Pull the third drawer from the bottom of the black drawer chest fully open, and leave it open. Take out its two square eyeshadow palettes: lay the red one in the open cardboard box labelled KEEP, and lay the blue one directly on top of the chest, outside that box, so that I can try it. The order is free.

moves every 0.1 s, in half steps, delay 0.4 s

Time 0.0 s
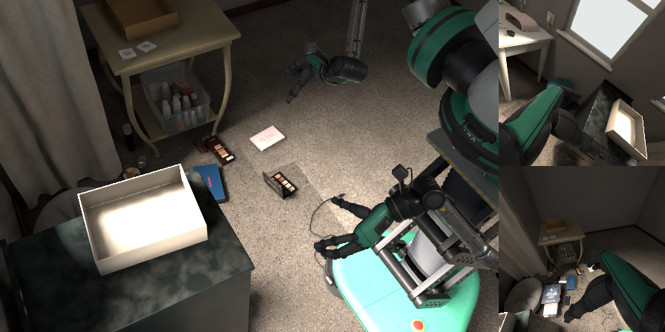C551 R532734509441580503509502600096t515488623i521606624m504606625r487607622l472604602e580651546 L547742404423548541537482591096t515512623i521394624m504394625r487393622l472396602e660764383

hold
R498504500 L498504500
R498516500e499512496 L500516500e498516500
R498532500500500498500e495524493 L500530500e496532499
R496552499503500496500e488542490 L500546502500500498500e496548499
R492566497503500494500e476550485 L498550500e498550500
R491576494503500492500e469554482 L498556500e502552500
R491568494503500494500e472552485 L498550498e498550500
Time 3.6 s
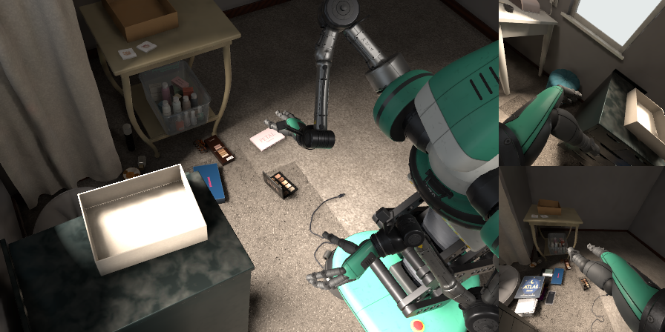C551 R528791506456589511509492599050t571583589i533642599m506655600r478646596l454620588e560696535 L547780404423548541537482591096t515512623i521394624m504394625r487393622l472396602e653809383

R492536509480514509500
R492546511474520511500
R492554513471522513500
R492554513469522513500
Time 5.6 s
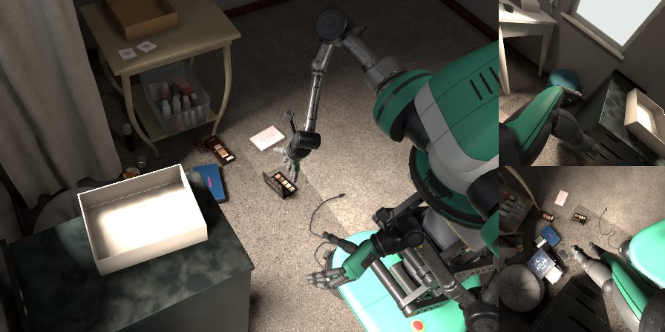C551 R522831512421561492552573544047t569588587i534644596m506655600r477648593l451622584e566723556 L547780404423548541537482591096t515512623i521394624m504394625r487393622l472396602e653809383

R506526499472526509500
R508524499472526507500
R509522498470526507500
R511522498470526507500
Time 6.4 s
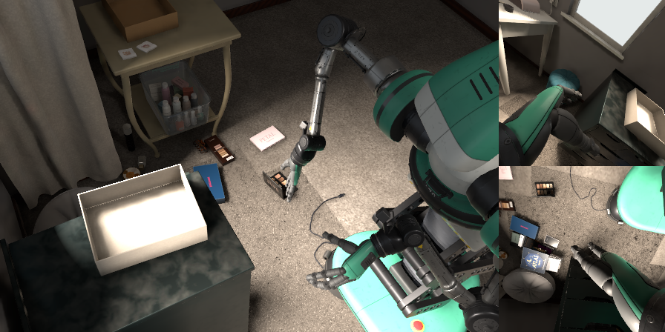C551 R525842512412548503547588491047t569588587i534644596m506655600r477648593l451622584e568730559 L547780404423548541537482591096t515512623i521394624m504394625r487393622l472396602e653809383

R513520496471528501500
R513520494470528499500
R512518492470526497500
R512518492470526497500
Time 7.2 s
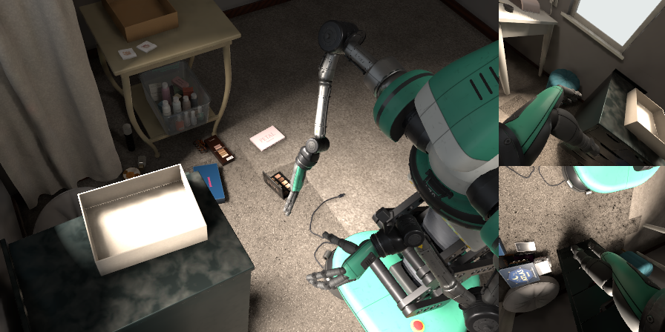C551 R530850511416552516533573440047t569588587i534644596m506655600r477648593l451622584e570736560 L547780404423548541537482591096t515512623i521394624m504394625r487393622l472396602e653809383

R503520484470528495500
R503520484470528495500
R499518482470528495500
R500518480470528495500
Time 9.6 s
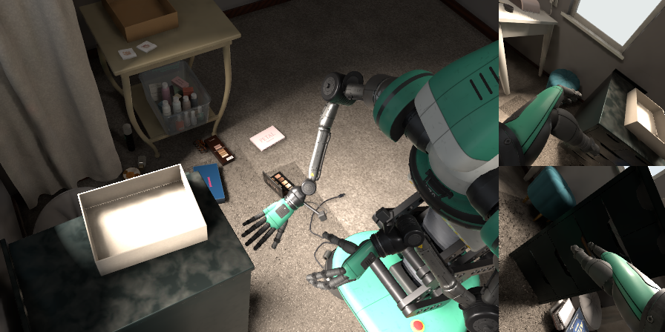C551 R522881480461592501434473430047t569588587i534644596m506655600r477648593l451622584e578780549 L547780404423548541537482591096t515512623i521394624m504394625r487393622l472396602e653809383

R494522479479520490500e505526474
R495516485485514491500
R498508491
hold
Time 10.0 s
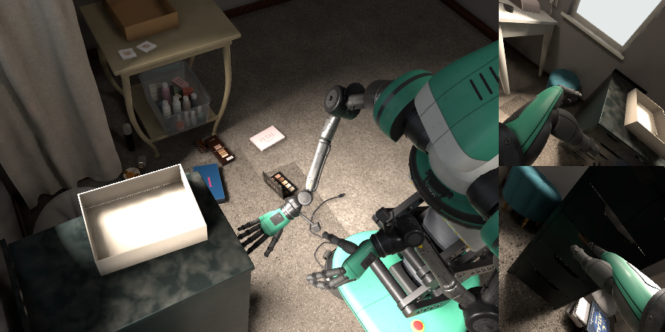C551 R520887473470595490420469448047t569588587i534644596m506655600r477648593l451622584e580788543 L547780404423548541537482591096t515512623i521394624m504394625r487393622l472396602e653809383

R500500498500500500500
hold
R500500500
R502502502 L500492500
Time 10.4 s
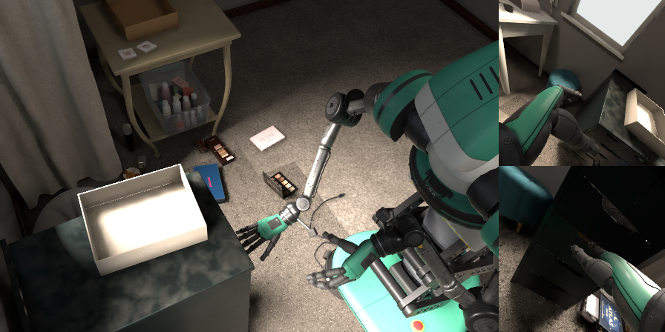C551 R519889471473595486416469456047t569588587i534644596m506655600r477648593l451622584e581790541 L547780404423548541537482591096t515512623i521394624m504394625r487393622l472396602e653809383

Re508496487 L500482500e502482500
Re512492478 L500472502e508468499
Re514486470 L502466502500500502500e513456498
Re512486470 L502470500e513460498
R500500500e509486471 L500474500e510464500
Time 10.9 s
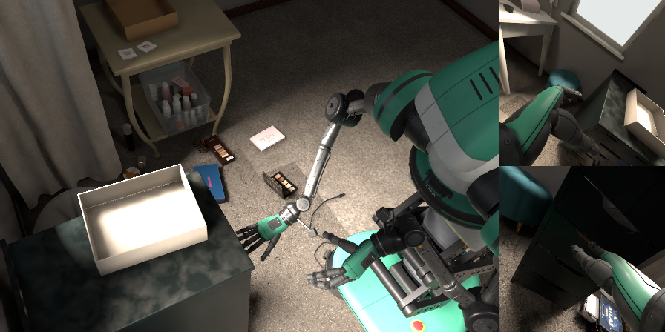C551 R519890471473595486416469456047t569588587i534644596m506655600r477648593l451622584e581790540 L547778404423548541537482591096t515512623i521394624m504394625r487393622l472396602e653808383

Re506488479 L498484500500500498500e508472501
R500500500 Le504486501
L500500500
L500502500
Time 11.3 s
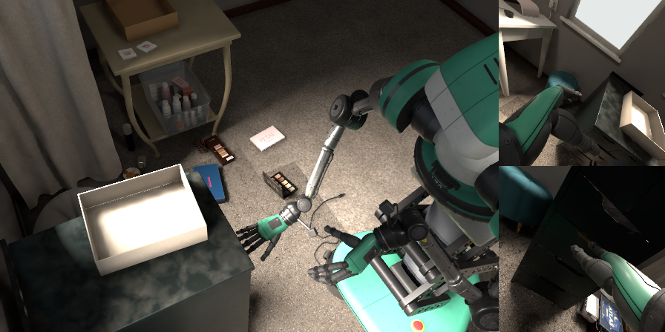C551 R519889471473595486416469456047t569588587i534644596m506655600r477648593l451622584e583788536 L547772404422548541537482591096t515512623i521394624m504394625r487393622l472396602e654801383

hold
hold
R484504487
R469510472500502500500
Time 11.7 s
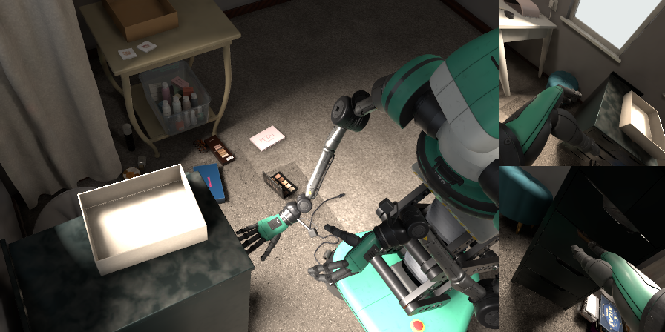C551 R519890471473595486416469456047t569588587i534644596m506655600r477648593l451622584e584786533 L547771404423548541537482591096t515512623i521394624m504394625r487393622l472396602e656798383

R460512464
R461510470
R462510475
R463510479
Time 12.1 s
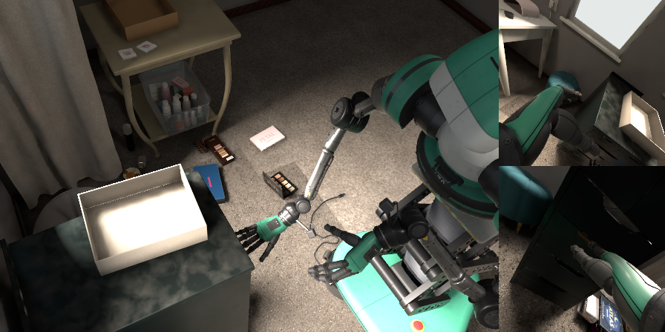C551 R517890469473595486416469456047t569588587i534644596m506655600r477648593l451622584e584787532 L547771404423548541537482591096t515512623i521394624m504394625r487393622l472396602e656798383

R463510481
R464508483
R470508484500500498500
R476506487503502496500
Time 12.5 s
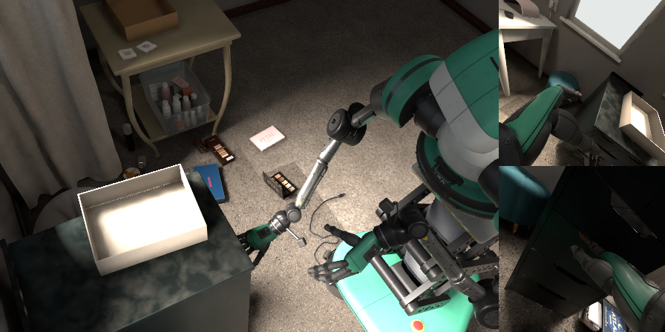C551 R508893462473595486416469456047t569588587i534644596m506655600r477648593l451622584e579790519 L547771404423548541537482591096t515512623i521394624m504394625r487393622l472396602e655798383

R483506493503502492500i500503496
R490506498506500491500i500503495r501501498
R500502502506500491500
R508498503506500489500m500502497l500502497
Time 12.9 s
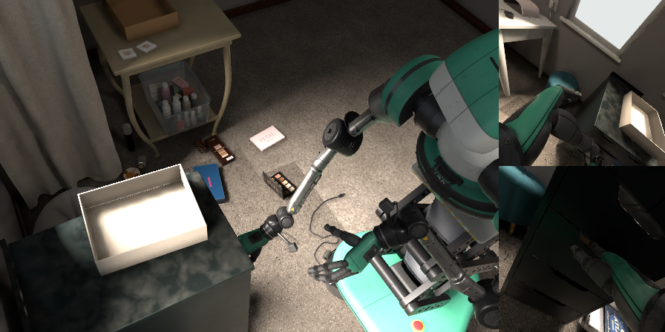C551 R502895459474596486415470456047t569588587i534644596m506655600r477647595l451622584e576790510 L547771404423548541537482591096t515512623i521394624m504394625r487393622l472396602e655798383

R507492505506500487500m500502497r500503497
R513490506507498485500m500502497r500503496l500502497e484484534
R515488507509498483500r500503496l499501498e467472535
R519486508509498481500i501500499m500502497
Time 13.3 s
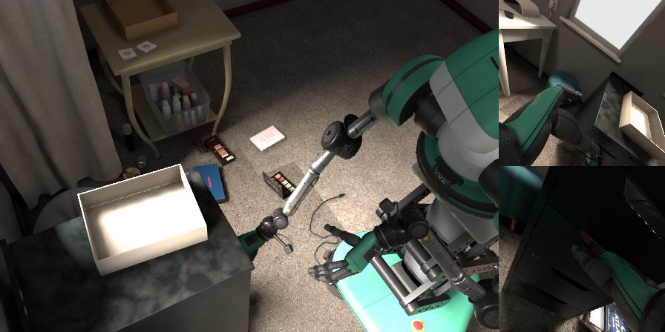C551 R502895459480597490413477456049t569588587i534647592m506656599r477646596l451623583e575790510 L547771404423548541537482591096t515512623i521394624m504394625r487393622l472396602e656798383

R519486508512500480500m500501497
R521486508512500478500i501499499l500501499
R521484508513500476500i501500498
R521484510513498472500i502500497m501501497
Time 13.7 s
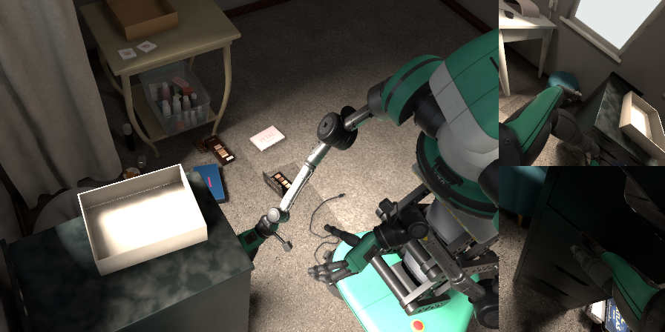C551 R505893461491599495411490455049t569588587i534647592m505657598r477648593l451623583e570785516 L547771404423548541537482591096t515512623i521394624m504394625r487393622l472396602e655798383

R521484510514498470500i502501497m501501497r500499502
R521482510516500470500i502500497m501501497
R526480511516500468500i500500501m501500498
R530480514516500466500i499499503m501500498r500498503
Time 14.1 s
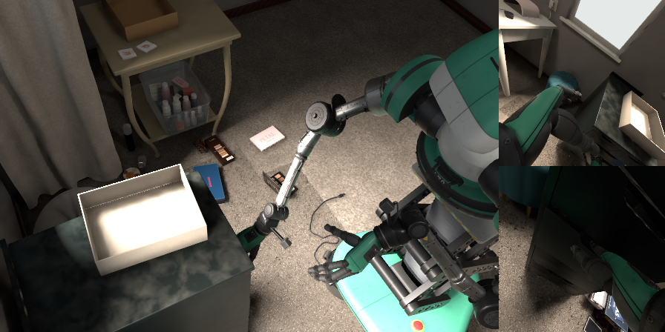C551 R509889463507600503411508455050t569588587i534647591m505658596r477649591l451624582e560776519 L547771404423548541537482591096t515512623i521394624m504394625r487393622l472396602e655798383

R536480517517500464500m502500498r500497504
R543480520519500463500i499498503m502500498e480474488
R558484527519500461500m502500497r500496504
R573486534519500461500i499498504r500497504
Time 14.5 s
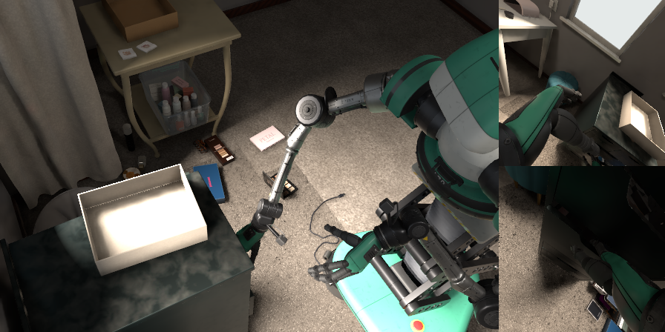C551 R514884466526596514415529456051t569588587i535648590m505660594r477650591l451624582e552767517 L547771404423548541537482591096t515512623i521394624m504394625r487393622l472396602e655798383

R590492543514500466500i499497505m501499499r500496505
R603498549511500474500m499498504
R612504555510500479500i500494508r501495507e512488545
R614508557i501494509m499498505r502495507e514488545
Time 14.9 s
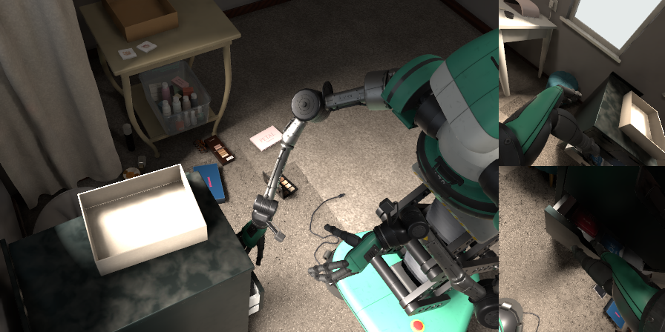C551 R524879471546585524424552461052t569588587i534649589m507659593r476650590l451624582e550762518 L547771404423548541537482591096t515512623i521394624m504394625r487393622l472396602e656798383

R612508557506500487500i501494509e516492544
R610506555506500489500i501495507r502496506
R608502552504500491500
R610504555504500491500r501499502
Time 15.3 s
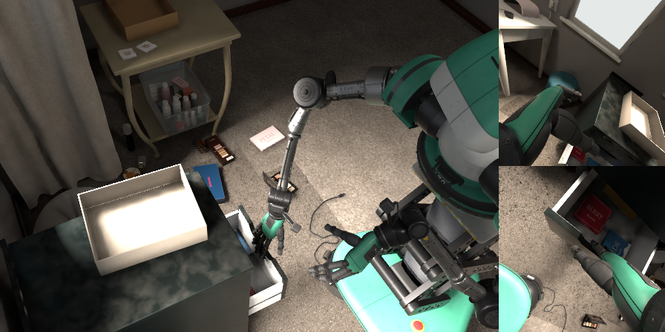C551 R544877481553580528429560463050t569588587i533647591m506658596r476648593l451624582e552758529 L547771404423548541537482591096t515512623i521394624m504394625r487393622l472396602e656798383

R610504555504500491500
R608504552504500491500i501497503r501499502l501501499
R601504549504500491500e520498524
R591504545i501498501r501499501e517500517
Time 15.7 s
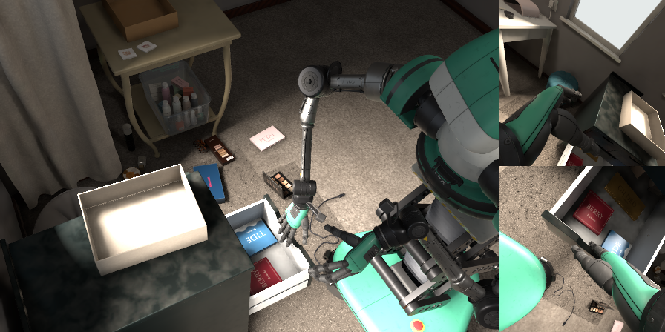C551 R565877492556578529431563465048t569588587i534645595m506657597r477647595l450623582e557757539 L547771404423548541537482591096t515512623i521394624m504394625r487393622l472396602e655798383

R573504536501500492500i501500500
R556504527i500502498r501500499l500499500
R540502517i500503497r501502497
R530502514i499502497r500503496
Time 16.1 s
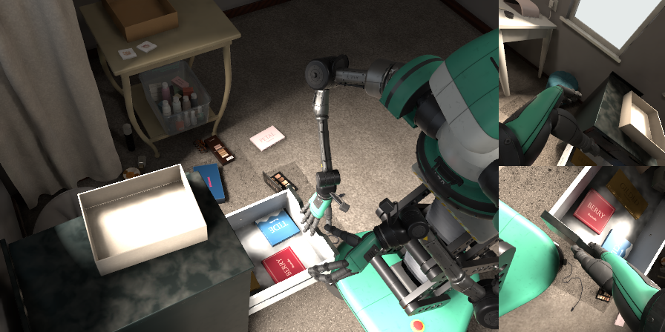C551 R583877501558576530432565466047t569588587i534643597m506657598r477646596l451624581e561756545 L547771404423548541537482591096t515512623i521394624m504394625r487393622l472396602e655798383

R526502511r500503495
R525502511r500503495
R517500507i500501499r500503495l500501498
Rr500502495
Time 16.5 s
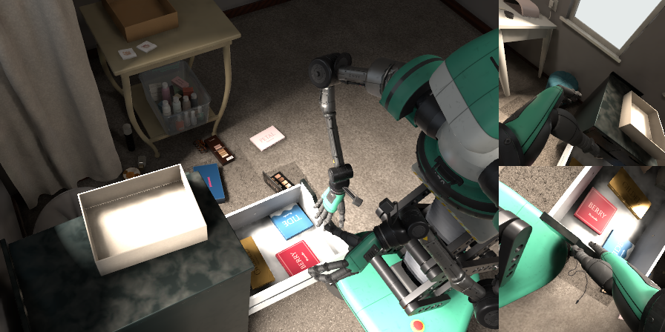C551 R594877507560574531434567466049t569588587i535645594m506657598r478646596l451623583e565756548 L547771404423548541537482591096t515512623i521394624m504394625r487393622l472396602e656798383

Rr500502496
R506502501r500502496l500499501
R504498501r499502495l500498501
R498480498r499502495l500498501
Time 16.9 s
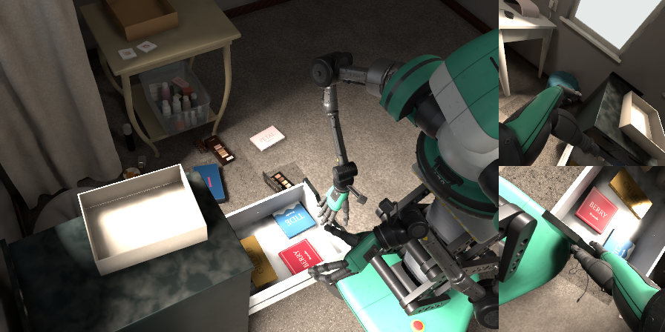C551 R597877508559574531434567466049t569588587i534646593m506657598r477649592l451625580e566756549 L547771404423548541537482591096t515512623i521394624m504394625r487393622l472396602e655798383

R489462492r499502495l500498500
R471460479491504506500r499502494l499500498
R456468463481502517500r500500499l500501499
R447484458474502522500r500499502l500500501
R441502457471502523500l500500502
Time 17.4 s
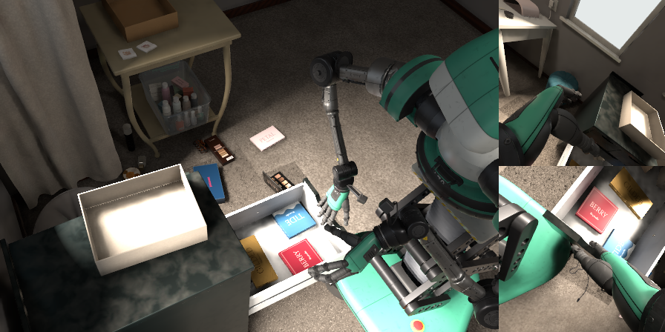C551 R597876508560574531435568466049t569588587i534646593m506657598r477649591l451624582e566755550 L547771404423548541537482591096t515512623i521394624m504394625r487393622l472396602e656798383

R439522456471502525500
R438536452471502527500
R438548452471502527500e502544480
R438552452471502527500e506552477
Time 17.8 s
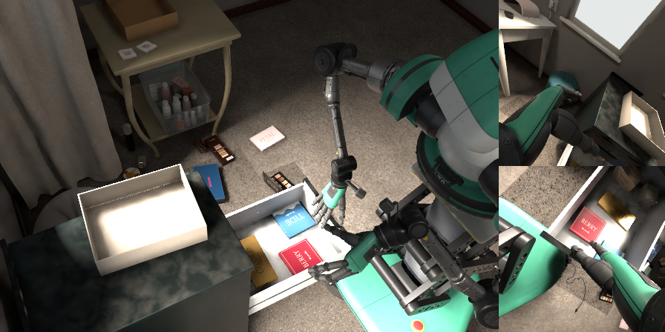C551 R589869502553582522428557460049t569588587i534646593m506657598r477648593l450624581e567750553 L547771404423548541537482591096t515512623i521394624m504394625r487393622l472396602e656798383

R438552452471504527500
R440548452471504527500
R438542452473502526500
R438536450475502524500
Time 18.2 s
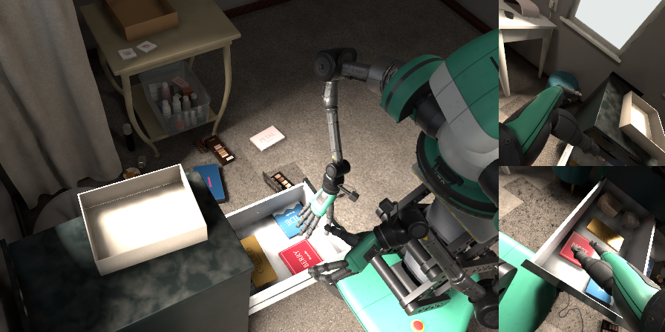C551 R574878490535594501419531451049t569588587i534646593m506657598r477648593l451623583e568758550 L547771404423548541537482591096t515512623i521394624m504394625r487393622l472396602e655798383

R449528456482504519500e518548471
R465522467488504512500e509534473
R481510482493502507500
hold
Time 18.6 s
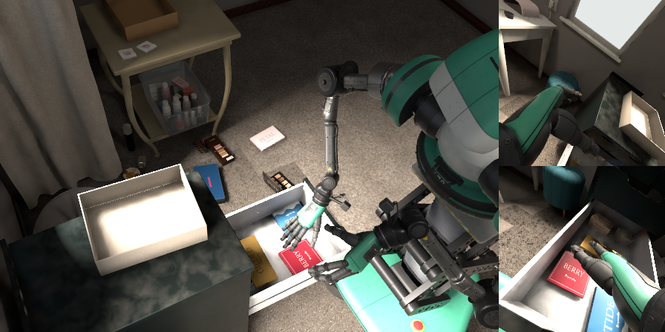C551 R563886481520597484415509448049t569588587i534646593m506657598r477648593l451623584e572767547 L547771404423548541537482591096t515512623i521394624m504394625r487393622l472396602e655798383

R500500500
hold
hold
Rt507488506i498498503m500499501r500499501
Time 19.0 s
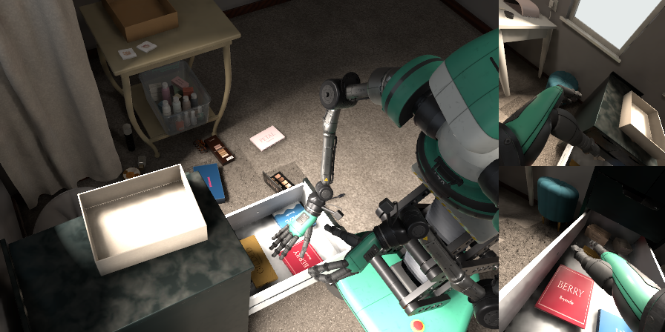C551 R554891473511596474414496449049t569588587i534646593m506657598r477648593l451623584e575774542 L547771404423548541537482591096t515512623i521394624m504394625r487393622l472396602e655798383

Rt509455522i493493508m499494506r502497503l501501499
Rt490419531i490488511m499484510r505495505l506502499
Rt453400518i490487510m498479508r508489508l510502500
Rt440422501i494491506m499482503r508489507l513502500
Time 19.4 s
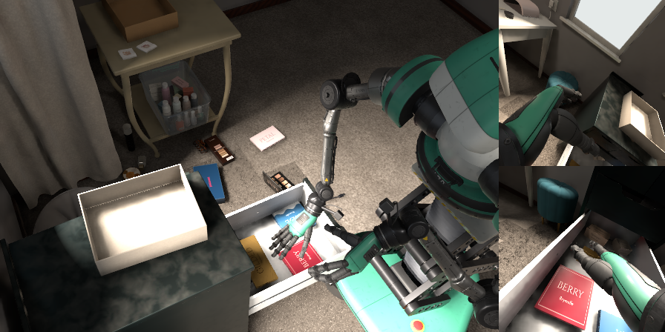C551 R554891473511596474414496449051t570586588i534646593m506657598r477648593l451623584e575774542 L547771404423548541537482591096t515512623i521394624m504394625r487393622l472396602e655798383

Rt456454488
Rt485481490r503495501l508501499
Rt495492492m500499500r501497501
Rt497498495
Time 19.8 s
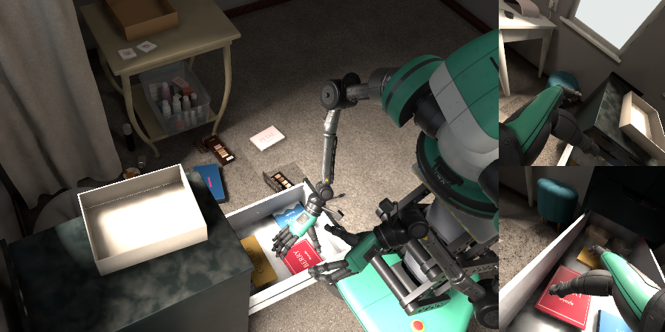C551 R554891473511596474414496449096t535483618i522631606m504634609r485636603l461624584e575774542 L547771404423548541537482591096t515512623i521394624m504394625r487393622l472396602e655798383

R500500500t496503501i499498502m500497502r500497502l502499501
R502514498t498505505i499495505m500494505r500494505l502496505
R505530495t499504504i500495504m500495504
R507546493t500501500i500498501m500499500
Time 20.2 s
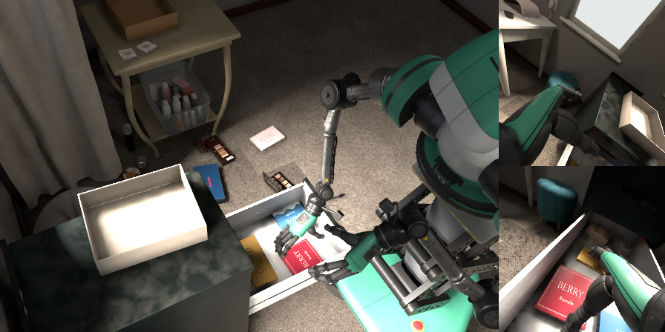C551 R554891473511596474414496449096t518464608i522630607m504631608r488632604l469625583e575774542 L547771404423548541537482591096t515512623i521394624m504394625r487393622l472396602e655798383

R507556493t500507504i500495503m500498501
R507556497t500501501i500499501m500499501
R504546499t500503502i500497502
R502534502t500496498i500501499
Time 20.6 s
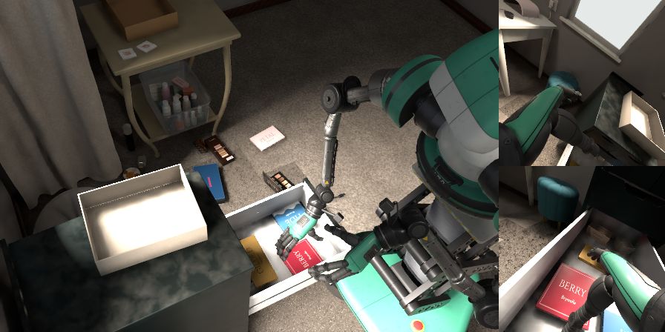C551 R555896472511596474414496449096t515468610i521625611m504626612r488626609l471621588e577778539 L547771404423548541537482591096t515512623i521394624m504394625r487393622l472396602e655798383

R500526500t500498499i500501499
R498516500i500502499
R498506500
hold
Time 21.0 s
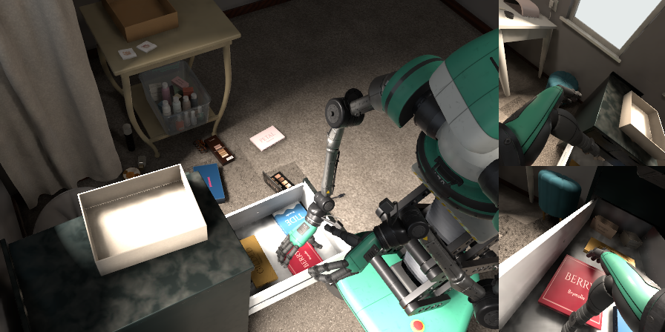C551 R556906472511596474414496449096t515470612i521623613m504625613r488625609l471621588e580785531 L547771404423548541537482591096t515512623i521394624m504394625r487393622l472396602e655798383

R500500500502500500500
hold
hold
Rt500502501i500498501m500499501r500498501l501498502
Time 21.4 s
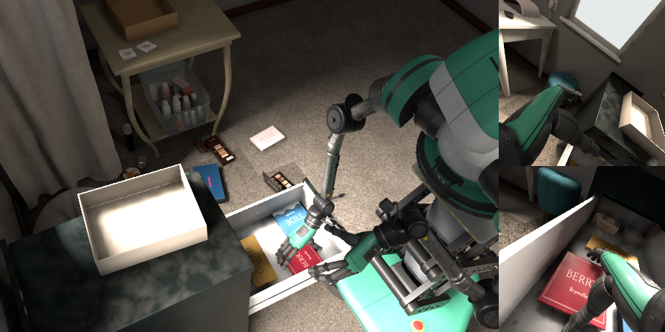C551 R556908472511596474414496449096t515469612i521625612m504625613r488625609l471621588e580787529 L547771404423548541537482591096t515512623i521394624m504394625r487393622l472396602e655798383

Rt500505503i500495504m500495504r500495504l501496504
Rl501496504
Ri500496504m500495504r500496504l501496504
Ri500495504m500495504r500495504l500496504
Rt500501501i500494504m500495503r500494504l500496504
